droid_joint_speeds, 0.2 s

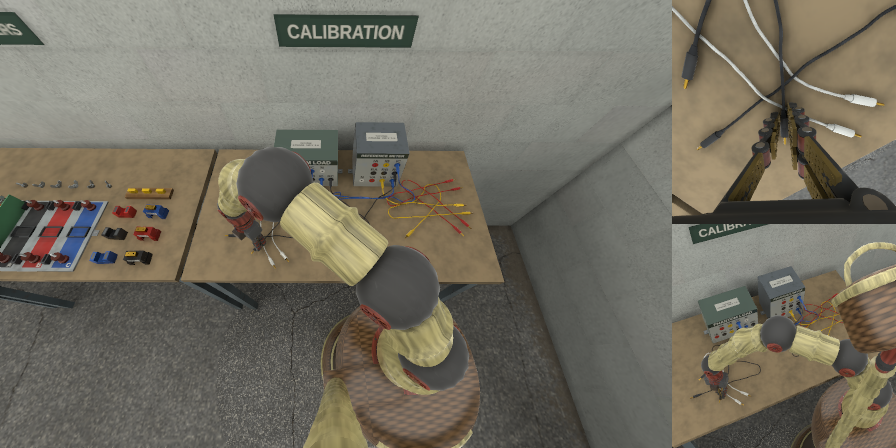R joints -46 34 32 79 0 34 -93, 460 449 23, 0 0 -100, -65 -76 0, 11. Torso joints 273. Base. Camera 41 192 924, 46 -5 -88, -10 -100 0

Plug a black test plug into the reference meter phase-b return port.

[0.02, -0.20, -0.04, 0.11, 0.00, 0.14, 0.11, 1.00, 0.000, 0.000, 0.000, 0.00]
